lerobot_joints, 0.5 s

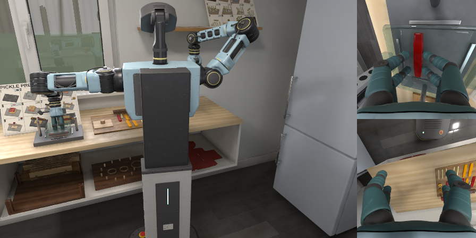R joints -6 136 28 126 -42 76 134, 348 -218 317, 0 0 -100, 0 100 0, 112, tips 19 -66 131, 19 66 131, -19 66 131, -19 -66 131. L joints 94 90 -116 86 -86 83 8, 324 548 49, -25 -6 -97, 94 21 -26, 23, tips 19 20 131, 19 -20 131, -19 -19 131, -19 20 131. Torso joints 747. Base. Camera -1055 109 656, 91 -16 -38, -17 -99 1
{"right_j1.pos": -6.3, "right_j2.pos": 136.4, "right_j3.pos": 28.1, "right_j4.pos": 125.6, "right_j5.pos": -42.5, "right_j6.pos": 76.3, "right_j7.pos": 134.3, "right_grip.pos": 100, "right_thumb_x.pos": 18.6, "right_thumb_y.pos": -65.9, "right_thumb_z.pos": 131.2, "right_index_x.pos": 18.6, "right_index_y.pos": 65.7, "right_index_z.pos": 131.2, "right_middle_x.pos": -18.6, "right_middle_y.pos": 65.7, "right_middle_z.pos": 131.2, "right_ring_x.pos": -18.6, "right_ring_y.pos": -65.7, "right_ring_z.pos": 131.2, "left_j1.pos": 93.9, "left_j2.pos": 89.7, "left_j3.pos": -115.7, "left_j4.pos": 85.7, "left_j5.pos": -86.2, "left_j6.pos": 83.0, "left_j7.pos": 7.7, "left_grip.pos": 21, "left_thumb_x.pos": 18.6, "left_thumb_y.pos": 19.6, "left_thumb_z.pos": 130.9, "left_index_x.pos": 18.6, "left_index_y.pos": -19.7, "left_index_z.pos": 131.1, "left_middle_x.pos": -18.6, "left_middle_y.pos": -19.5, "left_middle_z.pos": 131.0, "left_ring_x.pos": -18.6, "left_ring_y.pos": 19.6, "left_ring_z.pos": 130.7, "t1.pos": 747.3, "forward.pos": 0.0, "left.pos": 0.0, "turn_left.pos": 0.0}

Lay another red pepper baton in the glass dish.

{"right_j1.pos": -6.4, "right_j2.pos": 136.4, "right_j3.pos": 28.1, "right_j4.pos": 125.6, "right_j5.pos": -42.5, "right_j6.pos": 76.3, "right_j7.pos": 134.3, "right_grip.pos": 100, "right_thumb_x.pos": 18.6, "right_thumb_y.pos": -65.8, "right_thumb_z.pos": 131.2, "right_index_x.pos": 18.6, "right_index_y.pos": 65.7, "right_index_z.pos": 131.2, "right_middle_x.pos": -18.6, "right_middle_y.pos": 65.7, "right_middle_z.pos": 131.2, "right_ring_x.pos": -18.6, "right_ring_y.pos": -65.7, "right_ring_z.pos": 131.2, "left_j1.pos": 92.9, "left_j2.pos": 81.7, "left_j3.pos": -117.8, "left_j4.pos": 76.2, "left_j5.pos": -81.3, "left_j6.pos": 89.4, "left_j7.pos": 5.1, "left_grip.pos": 21, "left_thumb_x.pos": 18.7, "left_thumb_y.pos": 19.5, "left_thumb_z.pos": 130.9, "left_index_x.pos": 18.6, "left_index_y.pos": -20.2, "left_index_z.pos": 131.0, "left_middle_x.pos": -18.6, "left_middle_y.pos": -20.5, "left_middle_z.pos": 131.1, "left_ring_x.pos": -18.6, "left_ring_y.pos": 19.6, "left_ring_z.pos": 130.7, "t1.pos": 747.4, "forward.pos": -0.2, "left.pos": 0.1, "turn_left.pos": 0.0}
